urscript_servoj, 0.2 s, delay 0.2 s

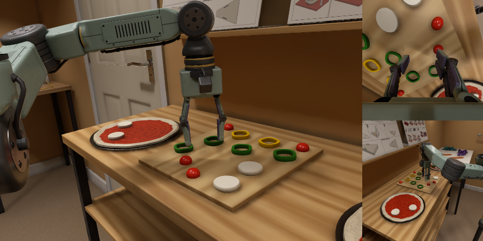R joints -84 105 79 115 72 94 76, 614 175 73, 0 0 -100, -94 33 0, 62. Torso joints 618. Base. Camera 344 -388 300, 35 89 -29, 92 -38 -8
servoj([-1.4710, 1.8347, 1.3753, 2.0108, 1.2523, 1.6335, 1.3316])
rq_move(123)
set_torso([0.618])
set_base([0.000, 0.000, 0.0000])

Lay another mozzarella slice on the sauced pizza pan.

servoj([-1.2394, 1.8408, 1.4068, 1.9658, 1.2611, 1.6119, 1.3245])
set_base([0.000, 0.000, -0.0001])
